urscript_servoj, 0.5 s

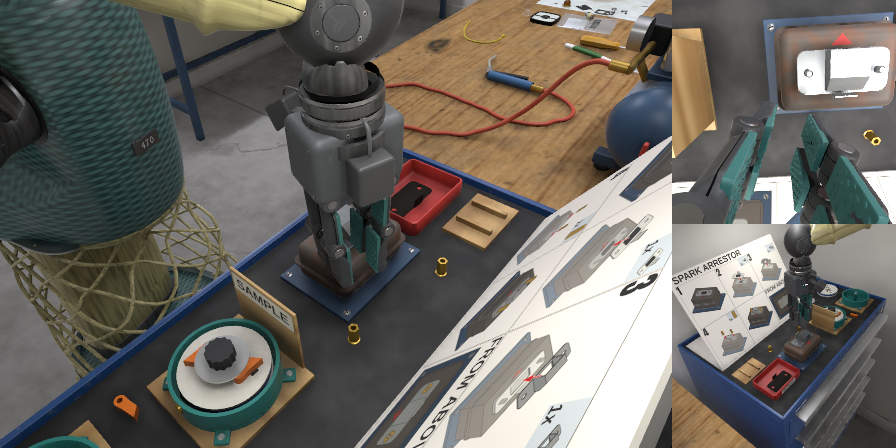R joints 151 27 29 98 -38 -69 65, 732 -217 98, 0 1 -100, 55 83 1, 24. Torso joints 484. Camera 894 -516 438, -38 64 -67, 88 47 -5
servoj([2.6345, 0.4704, 0.5052, 1.7169, -0.6607, -1.2117, 1.1346])
rq_move(200)
set_torso([0.484])

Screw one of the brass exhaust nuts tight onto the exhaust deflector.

servoj([2.5999, 0.4634, 0.4125, 1.6757, -0.6559, -1.1544, 1.2987])
